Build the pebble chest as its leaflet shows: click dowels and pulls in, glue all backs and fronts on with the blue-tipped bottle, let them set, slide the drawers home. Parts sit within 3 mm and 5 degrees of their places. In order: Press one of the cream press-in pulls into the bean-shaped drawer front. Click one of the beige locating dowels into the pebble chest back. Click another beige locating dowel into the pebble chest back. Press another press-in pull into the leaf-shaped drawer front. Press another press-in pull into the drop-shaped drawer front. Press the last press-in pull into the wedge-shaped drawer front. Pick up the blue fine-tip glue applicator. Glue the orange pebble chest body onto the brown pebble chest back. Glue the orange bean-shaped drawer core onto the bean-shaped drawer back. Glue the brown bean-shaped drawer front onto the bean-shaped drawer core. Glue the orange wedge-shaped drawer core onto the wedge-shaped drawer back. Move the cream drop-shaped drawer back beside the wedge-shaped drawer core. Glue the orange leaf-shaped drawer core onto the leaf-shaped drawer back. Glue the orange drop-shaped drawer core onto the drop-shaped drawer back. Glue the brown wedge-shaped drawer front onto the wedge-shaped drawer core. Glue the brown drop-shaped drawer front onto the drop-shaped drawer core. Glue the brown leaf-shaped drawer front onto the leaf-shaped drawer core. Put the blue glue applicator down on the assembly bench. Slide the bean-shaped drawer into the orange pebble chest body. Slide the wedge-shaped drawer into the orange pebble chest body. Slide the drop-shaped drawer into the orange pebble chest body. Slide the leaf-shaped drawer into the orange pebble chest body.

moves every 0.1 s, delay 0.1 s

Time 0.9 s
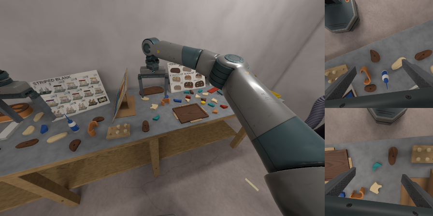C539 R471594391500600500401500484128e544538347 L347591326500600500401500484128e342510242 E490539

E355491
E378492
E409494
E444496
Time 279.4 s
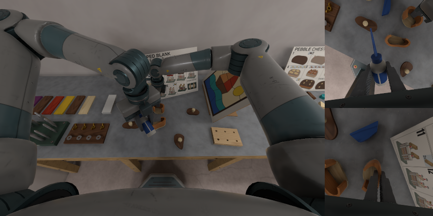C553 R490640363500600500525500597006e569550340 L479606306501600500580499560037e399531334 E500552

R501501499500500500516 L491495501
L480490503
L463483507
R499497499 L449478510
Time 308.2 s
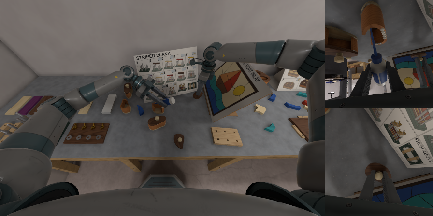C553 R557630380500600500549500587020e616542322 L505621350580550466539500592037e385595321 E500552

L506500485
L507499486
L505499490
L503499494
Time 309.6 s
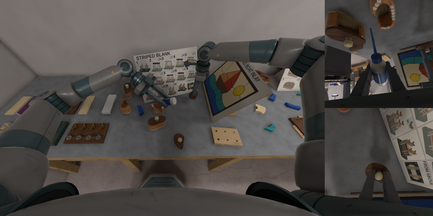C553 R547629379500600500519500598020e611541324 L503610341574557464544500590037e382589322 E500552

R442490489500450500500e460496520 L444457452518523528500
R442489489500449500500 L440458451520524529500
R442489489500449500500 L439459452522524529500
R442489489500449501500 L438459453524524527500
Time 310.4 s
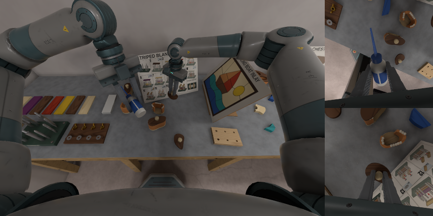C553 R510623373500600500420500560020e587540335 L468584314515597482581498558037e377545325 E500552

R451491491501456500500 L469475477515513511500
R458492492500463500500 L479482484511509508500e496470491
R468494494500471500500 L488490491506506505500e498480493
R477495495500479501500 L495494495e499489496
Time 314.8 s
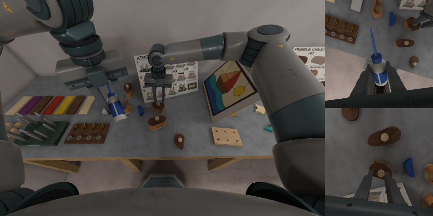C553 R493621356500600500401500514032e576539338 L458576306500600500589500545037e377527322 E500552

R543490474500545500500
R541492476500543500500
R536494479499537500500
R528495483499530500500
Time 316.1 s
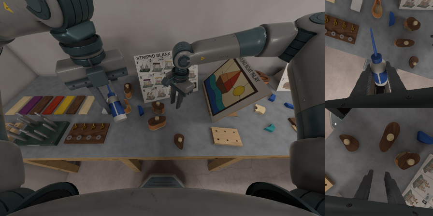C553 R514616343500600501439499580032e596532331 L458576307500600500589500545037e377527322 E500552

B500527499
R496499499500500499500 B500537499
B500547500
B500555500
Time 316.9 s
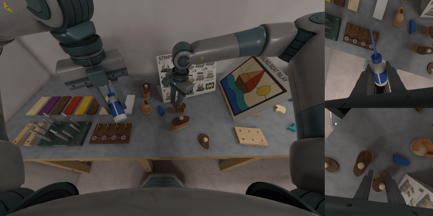C553 R514616343500600501439499580032e596532331 L458576307500600500589500545037e377527322 E500552

B500571499
B500568500
B500564500
B500558500
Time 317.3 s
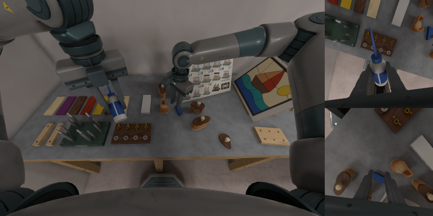C553 R514616343500600501439500580032e600532331 L458576307500600500589500545037e381527322 E500552

B500551499
B500542500
B500532500
B500521500
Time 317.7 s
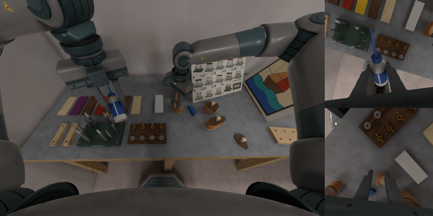C553 R514616343500600501439500580032e598532331 L458576307500600500589500545037e379527322 E500552

B500510499
hold
hold
hold
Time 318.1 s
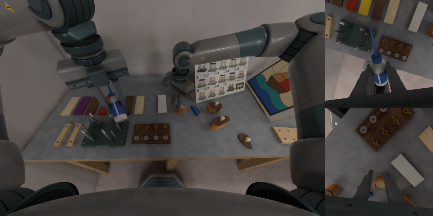C553 R514616343500600501439500580032e597532331 L458576307500600500589500545037e378527322 E500552

hold
hold
hold
hold
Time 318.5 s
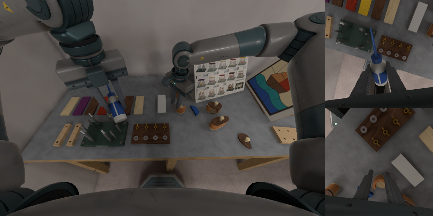C553 R514616343500600501439500580032e596532331 L458576307500600500589500545037e377527322 E500552

hold
R511499495500502500504 L511504504
R523499490500504500500 L522510511
R541499483500507500500 L539519521
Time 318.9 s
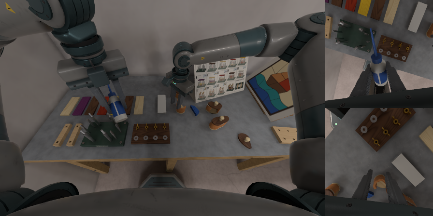C552 R515616343500600501440500580036e597532331 L459577307500600500589500545037e378527322 E500552

R556499478500510500500 L554526529
R568500473500512500500e564502463 L564531534
R574500470500514500500e570502454 L570534537
R576499468499514500500e571505447 L571535538
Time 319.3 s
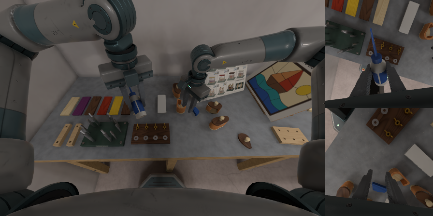C553 R535616335500600501451499587036e617532319 L477586318499600498589501545037e396533334 E500552

R576499467499514500500e570508440 L570536538
R576499468499514500500e567512434 L569535538
R576500468499514499500e565516428 L567534538
R576500468499514499500e559518423 L560531534
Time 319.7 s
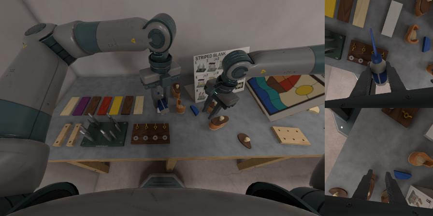C553 R556616326499600501463499593036e633534304 L497596328499600498589502545037e412539340 E500552

R576502468500514499500e555521416 L551526529
R575506468500514499500 L538519521
R573511468500514499500 L526513515
R570518470499513499500 L514507508
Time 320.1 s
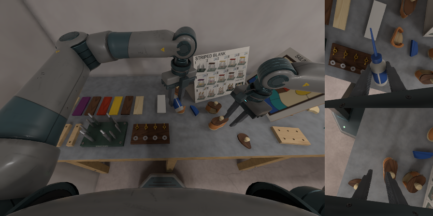C552 R582618315499600501479499598036e654543270 L514605338499600499589501545037e429546343 E500552

R566523472499512499500 L506503504
R557525476499511499500
R548523479500509499500
R535518484500507499500
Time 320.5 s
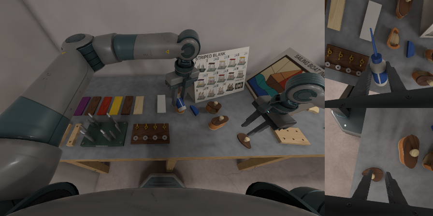C552 R602626307499600500492500600036e661553246 L515606339500600500589500545037e431546343 E500552

R524512489500505499500
R514506493
R506502497
hold
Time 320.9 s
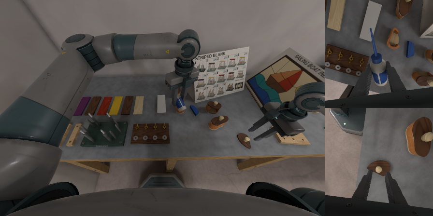C552 R608629305500600500496500600036e661555238 L515606339500600500589500545037e431546343 E500552

hold
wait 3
R497498499 L497499499
hold
hold
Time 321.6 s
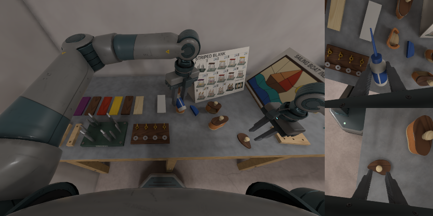C552 R608629305500600500496500600036e661555238 L515606339500600500589500545037e431546343 E500552

R498499499
L498498499
hold
hold
R499509499
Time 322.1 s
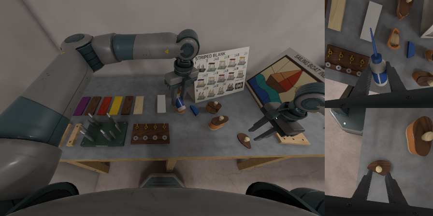C552 R608629305500600500496500600036e661555239 L515606339500600500589500545037e430546343 E500552

R498520500
R499531499
R498534499
R499530499
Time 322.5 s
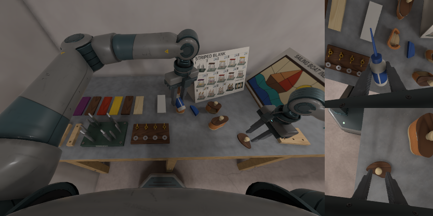C552 R608636305500600500496500600036e661555240 L515606339500600500589500545037e430546343 E500552

R499523499
R499514499 L499499498
hold
hold
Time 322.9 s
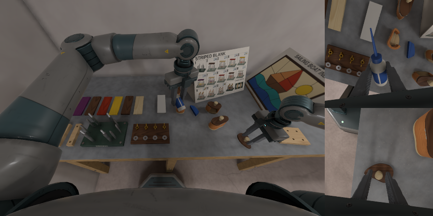C552 R608643305500600500496500600036e661556242 L515606339500600500589500545037e430546343 E500552

hold
L499499499
R499499499500500500464
hold
hold
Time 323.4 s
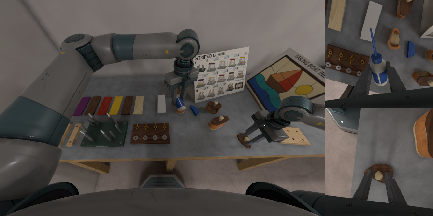C552 R608643305500600500496500600020e661556242 L515606339500600500589500545037e430546343 E500552

hold
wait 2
Le501492499
Le500480498
Le500470497
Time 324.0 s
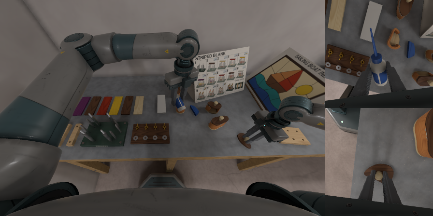C552 R608643305500600500496500600020e661556242 L515606339500600500589500545037e430545343 E500552

Le500462495
Le502461494
Le502467494
hold
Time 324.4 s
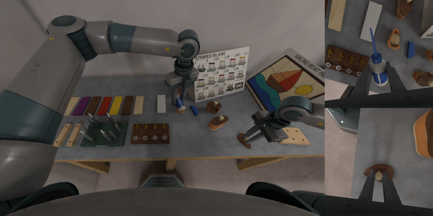C552 R608643305500600500496500600020e661556242 L515606339499600500589501545037e430535342 E500552

hold
hold
hold
R499490499 L507503504500498500500
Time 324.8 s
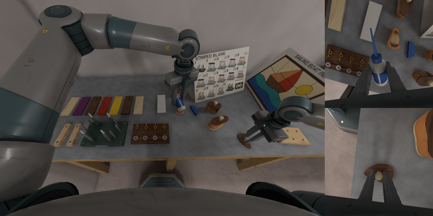C552 R608643305500600500496500600020e661556242 L515606339500600500589500545037e430530341 E500552

R499481499 L516507509500495500500
R499471499 L529513516500492500500
R500467499 L538516521501489500500
R500471499 L540517522501489499500
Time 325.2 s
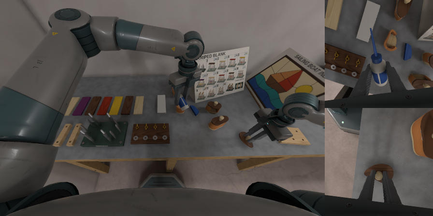C552 R608638305500600500496500600020e661556241 L521609343499600499587501550037e435531341 E500552

R499477499 L537516520501489499500
R499486499 L528513516501492499500
L520509511501494499500
L511504506
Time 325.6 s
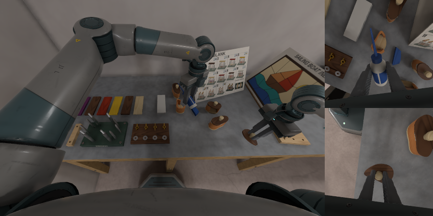C552 R608631305500600500496500600020e661555239 L533615349500600499580501559037e448537341 E500552

hold
hold
hold
hold
L501500498495500496500
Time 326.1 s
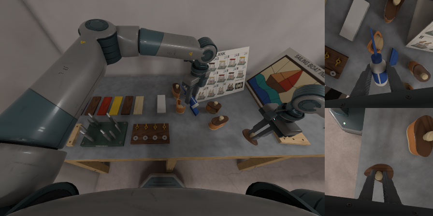C552 R608631305500600500496500600020e661555239 L534615350500600500580500560037e450537341 E500552

L504501498488500490500
L507502497478500483500
L509502497470500476500
L510502496464500472500
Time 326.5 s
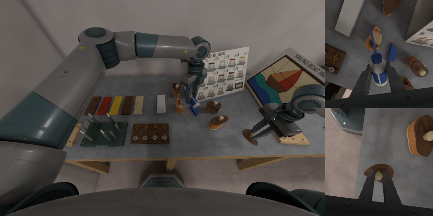C552 R608631305500600500496500600020e661555240 L536616350511598485580500560037e446542342 E500552

L511501497462499470500
L511500497462499470500
L510500498464499471500
L508503499470499475500
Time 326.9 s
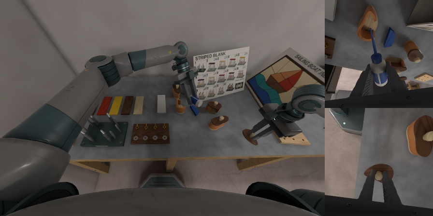C552 R608631305500600500496500600020e661555239 L540616349538576448580501560037e439563343 E500552

L505508499476499480500
L503511499485500487500
L501513498
L499511499
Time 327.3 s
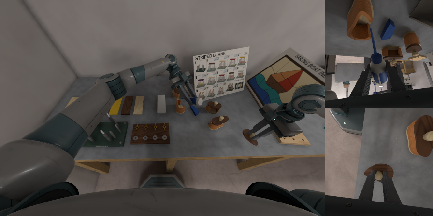C552 R608631305500600500496500600020e661555239 L542619349552551432580500561037e441580340 E500552

L495509501
L492504503
L489501505
L488500504
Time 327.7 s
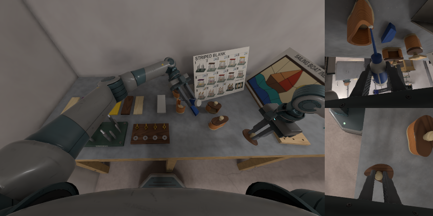C552 R608631305500600500496500600020e661555239 L541622350552550431580500560037e442583339 E500552

L488499501
L490498497
L491497493
L494495486
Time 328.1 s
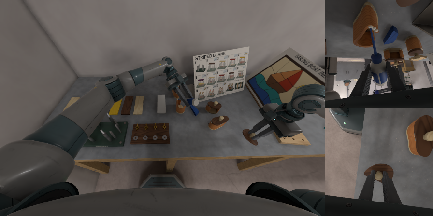C552 R608631305500600500496500600020e661555239 L537622350552550431580500561037e439583339 E500552

L495494481
L497497478
L498501478
L497503480
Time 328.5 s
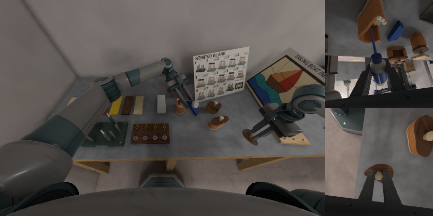C552 R608631305500600500496500600020e661555239 L536621345552550431580500561037e434584339 E500552

L497502480
L497500481
L498499481
L499499482
